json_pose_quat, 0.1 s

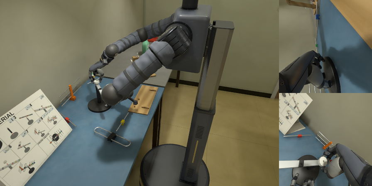R 542 72 184, 1 0 -100, 97 23 1, 17, tips 11 28 123, 25 65 126, 5 55 123, -10 43 56, -22 42 51. L 490 56 25, 69 28 -67, -38 93 -1, 46, tips 10 -5 124, 12 -89 125, 6 -44 72, -10 -40 64, -21 -39 58. Camera -51 993 792, 27 -79 -55, -95 -32 0
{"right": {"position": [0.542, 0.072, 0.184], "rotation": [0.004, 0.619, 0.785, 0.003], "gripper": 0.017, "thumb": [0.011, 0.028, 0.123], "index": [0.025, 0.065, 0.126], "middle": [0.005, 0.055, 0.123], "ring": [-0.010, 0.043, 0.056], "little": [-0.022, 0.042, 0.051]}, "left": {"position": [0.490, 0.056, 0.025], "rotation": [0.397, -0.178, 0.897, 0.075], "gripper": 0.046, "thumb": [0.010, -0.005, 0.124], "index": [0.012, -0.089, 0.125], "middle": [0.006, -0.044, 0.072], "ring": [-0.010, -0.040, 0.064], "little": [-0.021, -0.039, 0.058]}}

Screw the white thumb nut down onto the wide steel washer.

{"right": {"position": [0.544, 0.072, 0.180], "rotation": [-0.002, 0.623, 0.782, -0.003], "gripper": 0.004, "thumb": [0.011, 0.027, 0.123], "index": [0.026, 0.066, 0.126], "middle": [0.005, 0.056, 0.123], "little": [-0.021, 0.041, 0.052]}, "left": {"position": [0.492, 0.061, 0.015], "rotation": [0.390, -0.175, 0.901, 0.077], "gripper": 0.032, "thumb": [0.015, -0.012, 0.125], "index": [0.015, -0.082, 0.126], "middle": [0.006, -0.044, 0.069], "ring": [-0.010, -0.040, 0.062], "little": [-0.020, -0.039, 0.056]}}
